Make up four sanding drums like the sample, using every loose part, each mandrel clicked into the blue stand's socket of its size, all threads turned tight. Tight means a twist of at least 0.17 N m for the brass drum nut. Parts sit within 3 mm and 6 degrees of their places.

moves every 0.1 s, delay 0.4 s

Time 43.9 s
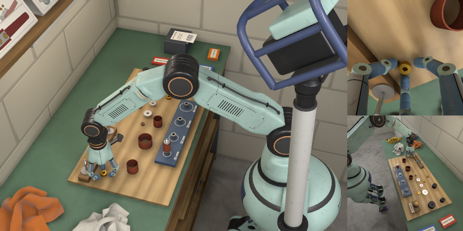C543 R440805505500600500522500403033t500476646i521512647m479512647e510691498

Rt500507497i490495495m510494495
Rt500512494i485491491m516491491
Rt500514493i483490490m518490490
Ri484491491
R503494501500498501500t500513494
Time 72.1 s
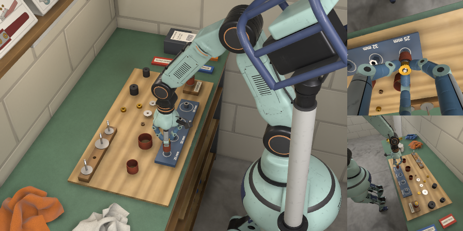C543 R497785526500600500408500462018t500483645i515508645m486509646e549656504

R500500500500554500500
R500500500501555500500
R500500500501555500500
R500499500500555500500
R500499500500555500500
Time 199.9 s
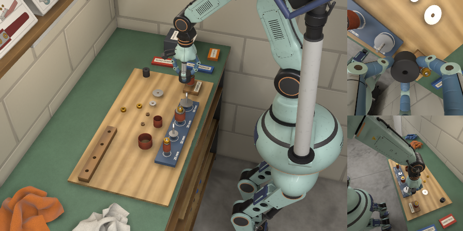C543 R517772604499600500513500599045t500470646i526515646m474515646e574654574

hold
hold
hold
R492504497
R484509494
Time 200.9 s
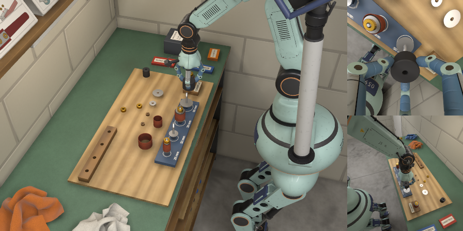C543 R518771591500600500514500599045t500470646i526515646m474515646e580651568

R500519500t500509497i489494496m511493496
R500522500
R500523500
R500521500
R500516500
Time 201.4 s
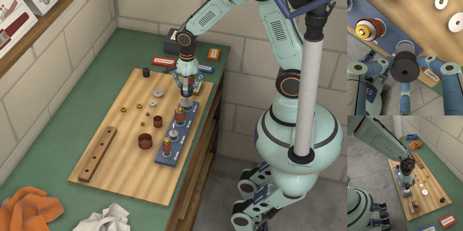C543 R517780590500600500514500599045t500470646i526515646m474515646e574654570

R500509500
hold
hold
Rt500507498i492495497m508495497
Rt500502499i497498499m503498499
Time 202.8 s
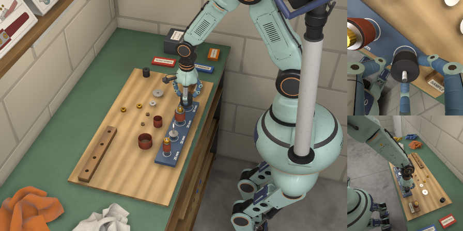C543 R517791590500600500514500599056t500463646i531518646m469518646e566658573

R500489500
R499478499
R492474490
R483476480
R473485469
R468495462
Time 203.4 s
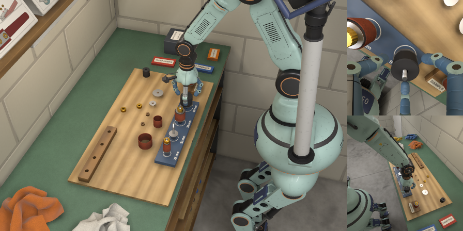C543 R517789590500600500514500599066t500459646i535520646m465521646e567657572

R465500459
R465501459500500500500
R466502459
R466503458
R466506459
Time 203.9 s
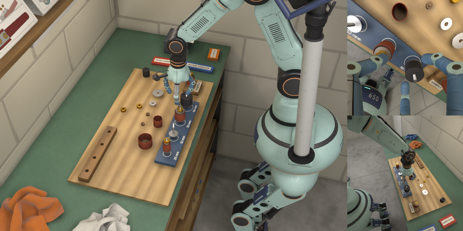C543 R506779578500600500514500599066t500459646i535520646m465521646e568656566

R466509460
R469514463
R474519469
R484521481
R493519491
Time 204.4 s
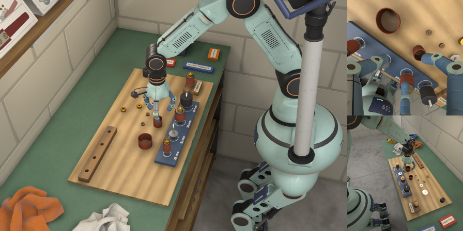C543 R488780555501600500514500599066t500459646i535520646m465521646e555664559

R498511497
hold
hold
hold
R500509501
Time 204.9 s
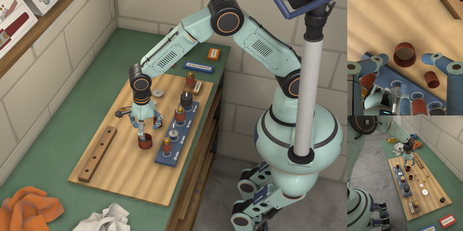C543 R476790541501600500514500599066t500459646i535520646m465521646e544674552

R500518501
R500520500
R500518500
R500514500
R500509500
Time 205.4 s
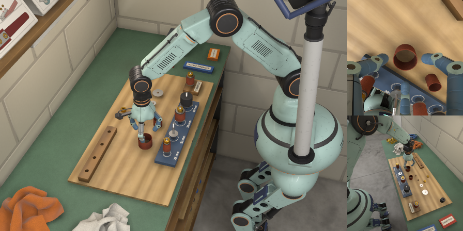C543 R476792541500600500514500599066t500459646i535520646m465521646e543675552

R500505500
hold
hold
hold
Rt500504500i496498500m504498500
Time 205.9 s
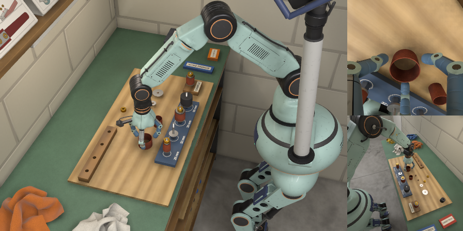C543 R476800541501600500514500599066t500459646i535520646m465521646e539679552

hold
Rt500504500m504498500
Rt500504500i496498500m504498500
Rt500504500m504498500
Rt500504500i497498500m503498500
Ri496498499m504497499
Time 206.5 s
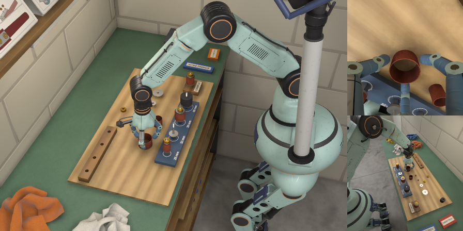C543 R476801541500600500514500599059t500462646i533519646m468519646e539680552

Rt500508498i489494497m511493497
Rt500513496i483490494m517490494
Rt500513496
R500494500t500512496i485492494m515492494
R501483501t500510497i487493495m513493495
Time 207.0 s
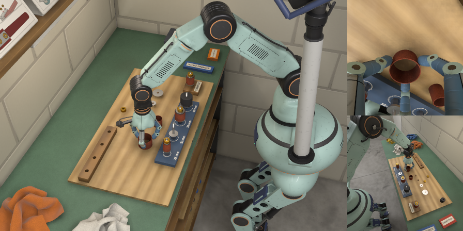C543 R476801541500600500514500599051t500466646i529517646m471517646e539679552

R504471504t500509497i488494496m512493495
R510461511i489494496m511493496
R516460518t500508497m511494496
R523464525
R528472531t500509497i489493496m512493496
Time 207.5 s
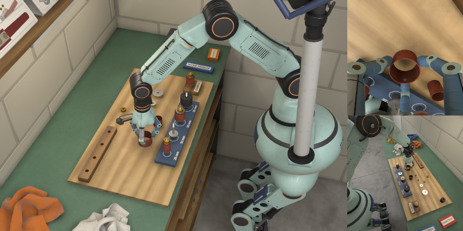C543 R476796541500600500514500599048t500467646i528516646m473516646e540678552

R531480534t500511497i487492495m514492495
R533485536t500512496i485491494m516491494
R533489536
R533490537
R533490537
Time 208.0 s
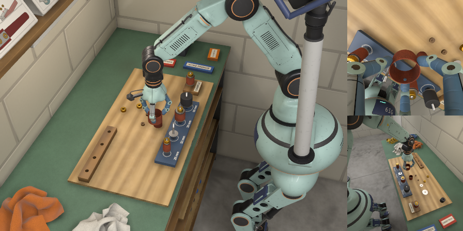C543 R488778554500600499514501599049t500467646i528516646m472516646e555664558

R533491537
R534493537
R533496536
R530500534
R524505527
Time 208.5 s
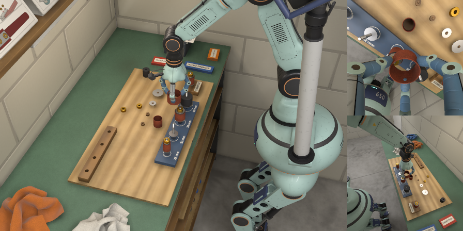C543 R506771574500600499514501599048t500467646i528515646m473516646e571654564

R516509517
R508509509
hold
hold
hold
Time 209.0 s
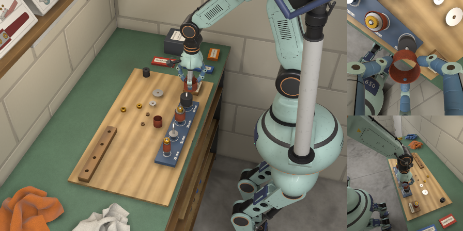C543 R522771591500600499514501599048t500467646i528515646m473516646e582650567

hold
R490505496
R482510493
R485514495
R491515497
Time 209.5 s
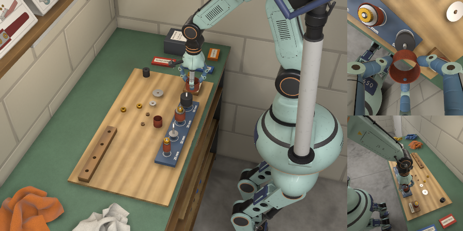C543 R523773593500600500514500599048t500467646i528515646m473516646e581651568

R497514499
R499513499
R500516500
R500521500
R500521500500500501500
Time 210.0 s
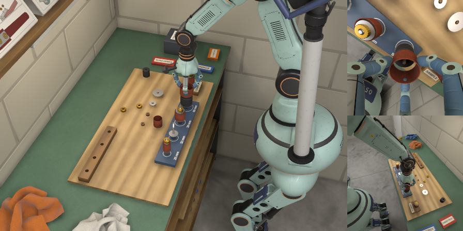C543 R517779591501600500514500599048t500467646i528515646m473516646e574654570

R500518500
R500510500
hold
hold
Rt500509498i489494496m511493496
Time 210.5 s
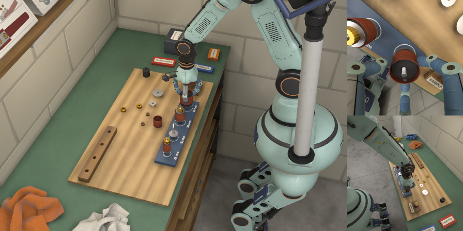C543 R517789591500600500514500599048t500467645i528515646m473516646e568657572

Rt500503499i496498499m504497499
Rt500499500i501500500m499501500
Rt500497500i503501500m498502500
Rt500495500i504502500m496503500
Rt500493500i506504500m493504500
Rt500496500m495503500
Rt500498501
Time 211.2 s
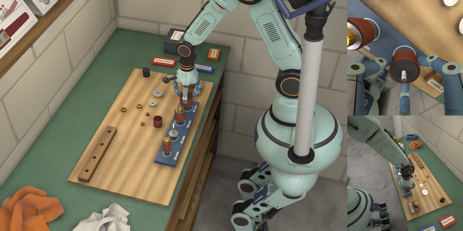C543 R517790591500600500514500599051t500465646i529516646m471517646e566658573

Ri501501501
hold
R500498500
R500490500
R498481501
R491480507500498500500
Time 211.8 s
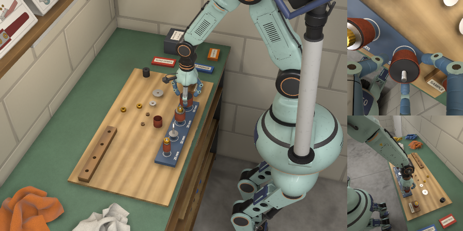C543 R517790591500600500514500599066t500459647i535520646m465520646e566658573

R482485515500495500500
R472498523500491499500
R466512528500488500500
R463520531500487500500
R464521530500487500500
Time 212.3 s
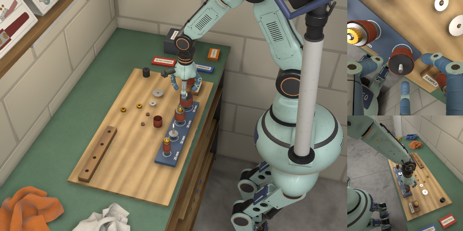C543 R514783593499600500511500599066t500459647i535520647m465520646e569656572

R467520528500488501500
R470518525500489501500
R477514519501492501500
R485509512501496501500
R492505507
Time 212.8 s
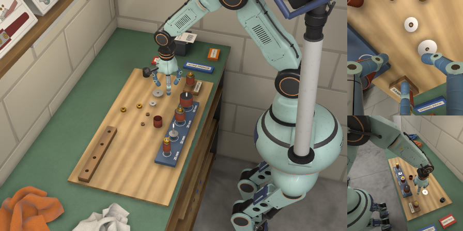C543 R496790608501600500489501599066t500459647i535520647m465521646e555667580

hold
hold
hold
R500508499t500502499i497498499m502499500
R499517499t500507499i491495498m508495499
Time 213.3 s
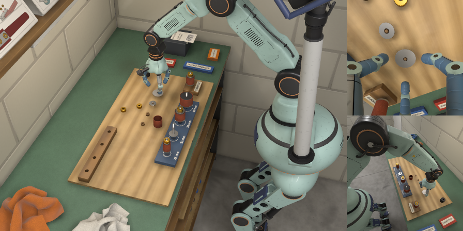C543 R487796616500600500479500598065t500459647i535520647m465521646e547677586

R499520500t500503500i496498499m503498500
R500517500t500508499i491495498m509495498
R501513500t500498501i503502501m497501501
R501509500
hold
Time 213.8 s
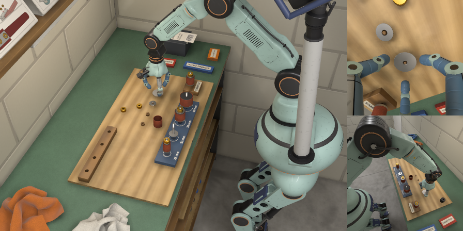C543 R487800615500600500480500598056t500463646i530517646m469518646e545679587

R500501500t500499500
Ri502501501
hold
Rt500505500i497498501m504498500
Ri496498500
Rt500505500i496497500m505498500
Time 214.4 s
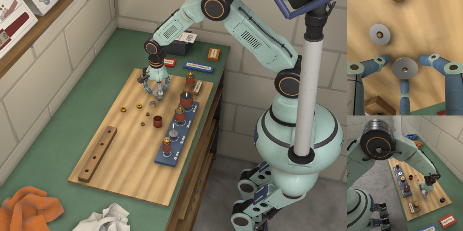C543 R487805615500600500480500598058t500462647i531518646m467518647e543682588

Rt500504500i495497500m504498500
Rt500504499i495497499m504498499
Rt500507498i491495497m508495497
R500500500t500510497i488493496m511493496
R500497500
R500493500i490494497
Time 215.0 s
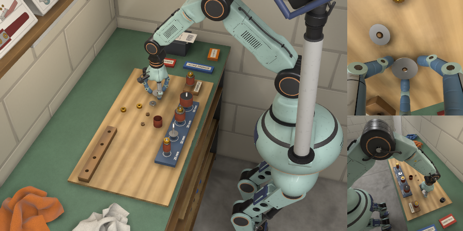C543 R487805615499600500480500598047t500469647i528516647m473516647e543682588

R503485498t500507498i492495497m509495497
R509478494t500506498m508496498
R519472488t500505498i493496498m507497498
R528469483i494497498
R532468480i495497498m506497498
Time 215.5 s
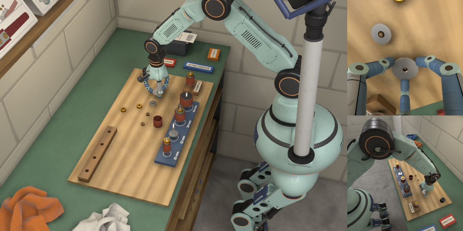C543 R487803615500600500480500598043t500471646i525515646m474515646e544682588

R534468479t500505499i494496498m507496498
R536470478t500506498i492495497m508495497
R536472478i491495497m509495497
R535476478i492495497m508495497
R532482480
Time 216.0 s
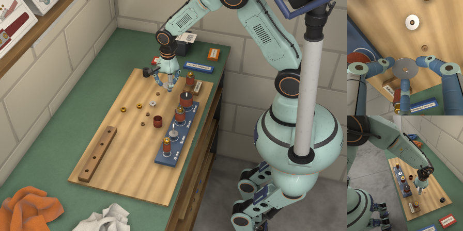C543 R500787607499600501480499598043t500471646i526515646m474515646e556667581

R524493485
R515503491
R507504496
Rt500507498i491496497m509495497
hold
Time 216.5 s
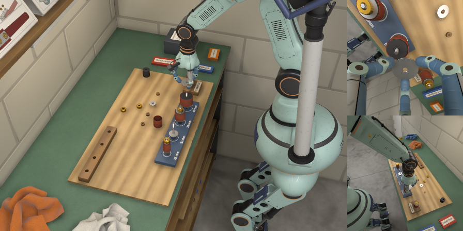C543 R518775596499600501480499598043t500471646i526515646m474515646e576653571

hold
R493504494t500506498i492495497
R487509489
R488512490
R494513495
R498512498499499500500
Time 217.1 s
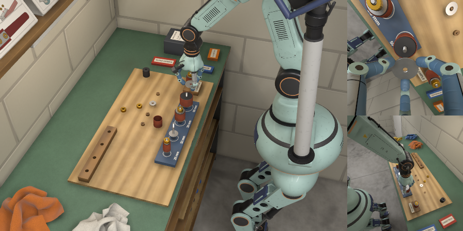C543 R521776594500600500480500598043t500471646i525515646m474515646e578652570

R500511499
R500512500
R500512500
R500508500
hold
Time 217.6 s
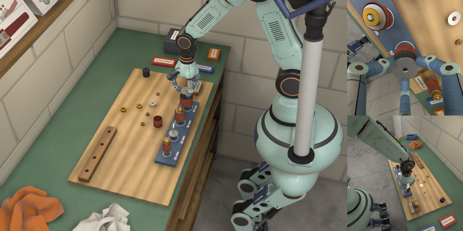C543 R517782590500600500479500598043t500471646i526515646m474515646e572655571

Rt500508498i491495497m510495497
hold
Rt500506498i493496498m508496498
Rt500502499i498499499m503499499
Rt500499500i501501500m499500500
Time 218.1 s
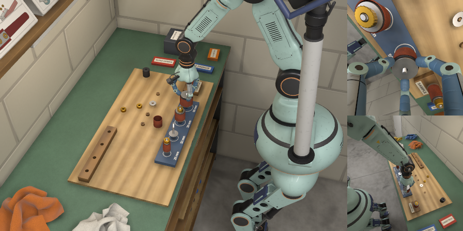C543 R517787590500600500479500598043t500471646i525515646m474515646e569657572

Rt500497500i503502500m497502500
Rt500495500i504502500m496502500
Rt500493500i506503500m494504500
Rm496503500
hold
hold
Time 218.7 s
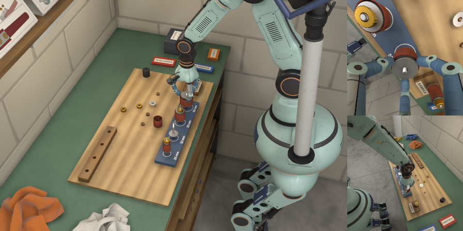C543 R517787590500600500479500598048t500468646i528516646m472516646e569657572

Ri500500501
R499498500
R497488501500497500500
R491481501500490500500
R475488503500472500500
R460499504500455500500
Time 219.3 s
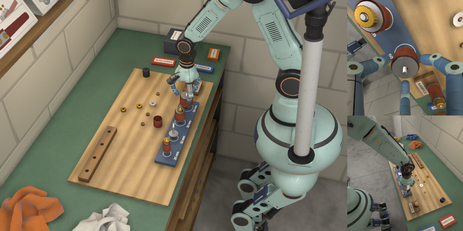C543 R517787590500600499479501598060t500462646i533519646m467519646e568657572

R456507504500447500500
R458510504499444500500
R462510504499444500500
R464511503499444501500
R463512503500444501500
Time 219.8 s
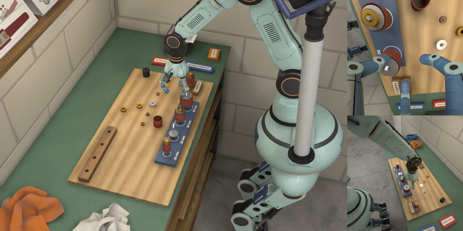C543 R504782592500600500435500576060t500462646i533519647m467519646e566658572

R463512504500446501500
R461514504499446501500
R463515503499450501500
R470515503500462501500
R479513502500475501500
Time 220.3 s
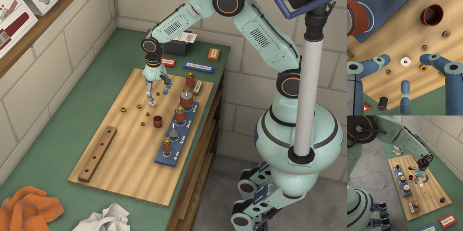C543 R483788594501600500402501480060t500462646i533519647m467519646e550670575

R490508501500488501500
hold
hold
hold
R500509500t500505501i494497500m504497501
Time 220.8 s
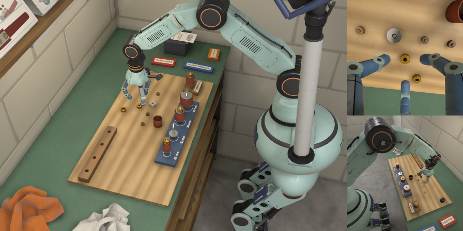C543 R468795595501600500438500421060t500462646i533519647m467519646e538684577

R501518500t500511501i490494500m509494501
R501520500t500508500i494496500m507496500
R500516500t500505498i494497498m506497498
R500512500t500503500i497499500m504498500
R500509500t500503499i496498499m504498499
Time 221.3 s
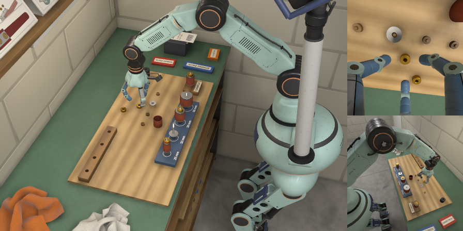C543 R468798595500600500439500421054t500465647i530517647m469518647e537685577

R500505500t500506499i493496498m507496498
Rt500499500i501500500m499500500
Rt500502500i498499500m502499500
Rt500498501i503502501m497501501
Rt500503501i498499501m502499501
